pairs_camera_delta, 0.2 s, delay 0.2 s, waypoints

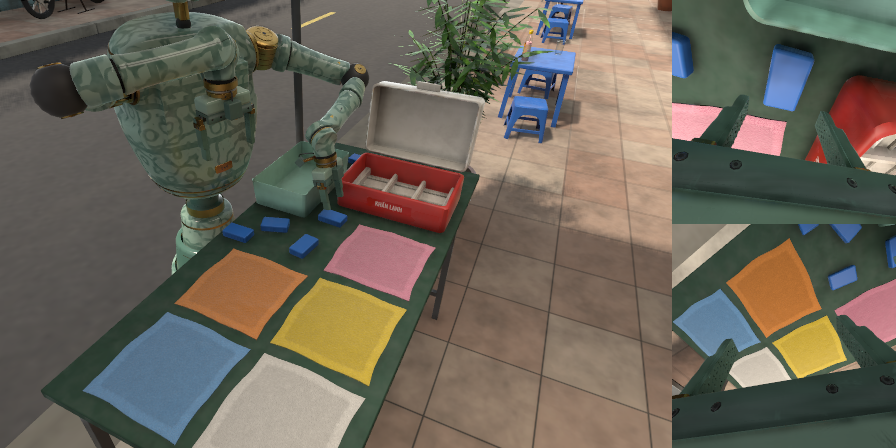R -241 -176 1022, -2 81 59, 69 -42 60, 110. L -8 -77 1421, 17 85 50, 47 -51 72, 75. Base. Camera 854, 2 -81 -59

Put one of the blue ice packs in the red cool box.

R: position x=+0 y=+0 z=+0 | L: position x=-6 y=+36 z=+26 rotation rx=+0.0 ry=+0.3 rz=-0.1 | base forward=+0 left=+0 turn_left=+0.0
